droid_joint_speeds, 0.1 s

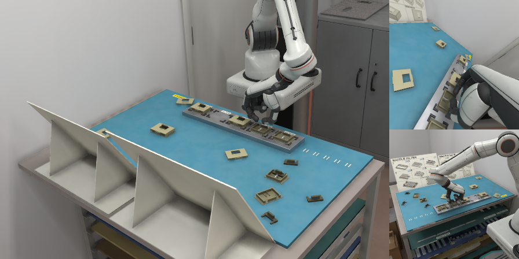R joints -47 25 99 -56 102 114, 459 270 55, 1 1 -100, 0 -100 -1, 2, tips 24 49 155, 25 84 157, 9 62 99, -14 58 89, -30 54 81. Torso joints 427. Base. Camera 1700 1137 904, -63 -60 -50, -66 75 -7

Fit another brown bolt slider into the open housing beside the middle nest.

[-0.02, -0.11, 0.11, 0.01, 0.00, 0.02, 0.99, 0.000, 0.000, 0.000, 0.000, 0.000, 0.000, -0.004, 0.004, 0.010, 0.000, 0.000, 0.000, -0.001, 0.004, 0.011, 0.000, 0.000, 0.000, 0.00]
